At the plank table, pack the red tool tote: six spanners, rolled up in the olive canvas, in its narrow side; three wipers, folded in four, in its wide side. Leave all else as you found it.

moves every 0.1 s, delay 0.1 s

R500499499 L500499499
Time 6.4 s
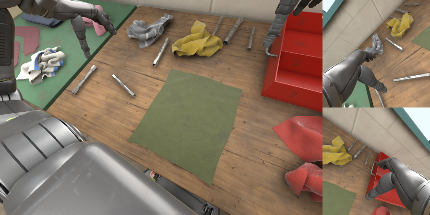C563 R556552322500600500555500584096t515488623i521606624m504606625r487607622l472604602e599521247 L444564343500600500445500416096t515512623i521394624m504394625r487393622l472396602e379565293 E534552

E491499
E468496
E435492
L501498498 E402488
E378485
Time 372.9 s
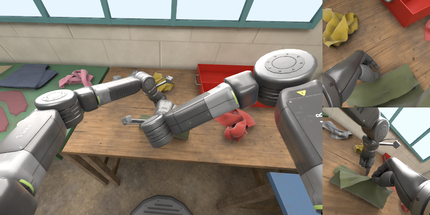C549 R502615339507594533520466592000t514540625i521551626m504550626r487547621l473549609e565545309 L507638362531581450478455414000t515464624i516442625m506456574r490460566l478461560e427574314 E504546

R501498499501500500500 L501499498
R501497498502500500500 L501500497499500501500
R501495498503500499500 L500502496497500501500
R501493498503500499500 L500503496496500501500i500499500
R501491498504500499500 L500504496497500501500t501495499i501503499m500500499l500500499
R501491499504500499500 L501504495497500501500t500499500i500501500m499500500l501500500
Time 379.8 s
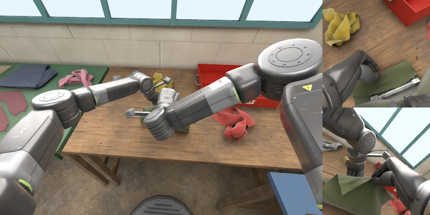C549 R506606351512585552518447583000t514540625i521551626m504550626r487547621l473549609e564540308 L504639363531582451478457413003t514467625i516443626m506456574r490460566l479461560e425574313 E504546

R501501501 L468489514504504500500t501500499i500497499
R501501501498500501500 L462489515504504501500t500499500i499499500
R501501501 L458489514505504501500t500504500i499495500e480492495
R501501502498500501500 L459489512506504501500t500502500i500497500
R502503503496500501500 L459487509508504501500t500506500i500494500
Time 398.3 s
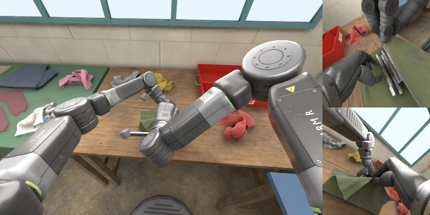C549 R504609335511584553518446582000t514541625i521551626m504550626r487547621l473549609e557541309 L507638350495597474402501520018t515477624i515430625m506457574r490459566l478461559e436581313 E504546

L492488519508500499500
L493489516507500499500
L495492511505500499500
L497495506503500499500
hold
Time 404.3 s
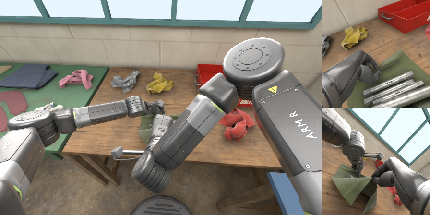C549 R501609321511584553518445582000t514541625i521551626m504550626r487547621l473549609e547540308 L503642358541591491480499402000t517462620i517446621m506457570r490459562l479460556e409584303 E504546

L500499497t499507503i499492504r500500498
L500499497t499508503i499492503
L500499496i499494502m500500502r500500502l500500502
Lt499505502i499495502m500500505r500500504l500501504
L501501496t499502501m500500506r500500506l501501505
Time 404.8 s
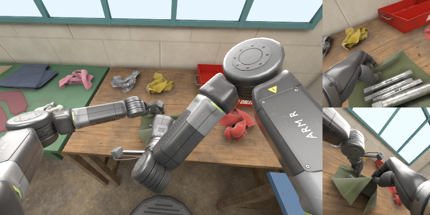C549 R501609321511584553518445582000t514541625i521551626m504550626r487547621l473549609e547540308 L502642357541591491480499402006t516468623i516438624m506457569r490460561l478460555e408584303 E504546

L501501496t499499500i499499500
L500501496500500500500t500489497i501508497m500499500r500500501l501500500
L500502496t501481494i502517494m500500497r500500497l500500497
L501501496t502479493i503519493l501500497
L501499496t500490497i501508498m500500497r500500497l501500497
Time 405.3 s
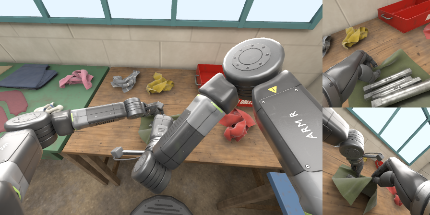C549 R501609321511584553518445582000t514541625i521551626m504550626r487547621l473549609e547540308 L502642356542591491480499402000t516460622i517444622m507457571r490460564l479461557e407585302 E504546

Lt500497500i500502500m500500497r500500497l501499498
L500500497m500500497l500500498
L500500497i500504499m500500497r500500497l500500498
L500500497t500495498i501506498m500500497l500500498
Lt500492497i501508497m500500497r500499497l500499498
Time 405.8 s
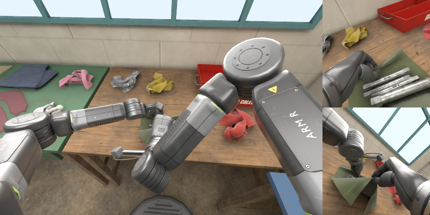C549 R501609321511584553518445582000t514541625i521551626m504550626r487547621l473549609e547540308 L502642355542590491480499402000t516459622i516444623m507457567r490460560l479461554e407585302 E504546

Lt501490496i502511496m500500497l500499498
Lt501488495i502513495m500499498
Lt501486494i502515494r500499499l500499499
Lt502484494i503516494m500499499
Ll500499499
Lt502483493i503516493r499499499
Li502517493
Lr500499499
Li503517493
Lt501482493
hold
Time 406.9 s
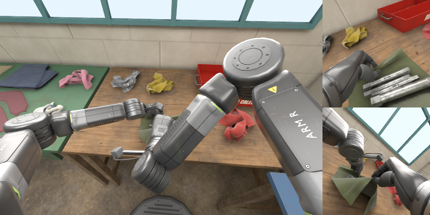C549 R501609321511584553518445582000t514541625i521551626m504550626r487547621l473549609e547540308 L502642355542590491480499402000t516459623i516444624m507455563r490457556l478458551e406585302 E504546

hold
L501499498t502482492i504518492
L501497498499500501500
L501493498498500501500t500485494i499515494
L501489497497500500500t501495498i491502499
L501488496496500500500t504499500i493500500
L500488497496500501500i498504499
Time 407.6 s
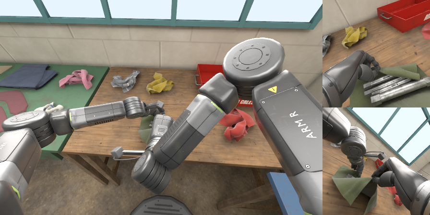C549 R501609321511584553518445582000t514541625i521551626m504550626r487547621l473549609e547540308 L502640354541590488480496402000t508454621i519448623m507455563r490457556l478458551e406583302 E504546

L500488496495500501500
L500489495494500501500t509497500
L500490494494500502500t509496500
L500490493494500502500e501488505
L500490492493500502500t509495499i501505498
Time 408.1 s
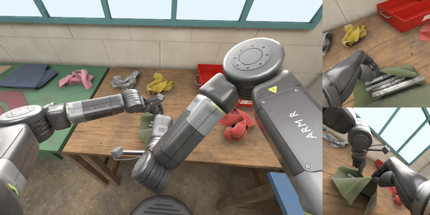C549 R501609321511584553518445582000t514541625i521551626m504550626r487547621l473549609e547540308 L502635352539590480481487403000t507456622i517448624m507455563r490457556l478458551e406579304 E504546

R501499499 L499491492493500501500
R501499500 L499493491493500501500
R501498501e504502501 L498493491493500502500
R502498501e505503501 L499493491493501502500
R502498501e505503501 L500494491493501501500
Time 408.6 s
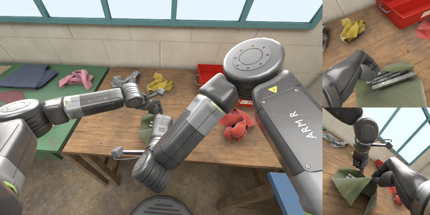C549 R501608322511584553518445582000t514541625i521551626m504550626r487547621l473549609e547540308 L501631347537587469482474405000t508456622i517448624m507455563r490457556l478458551e406575306 E504546

L500495493495500501500
L500497495496500501500
hold
R501499499
hold
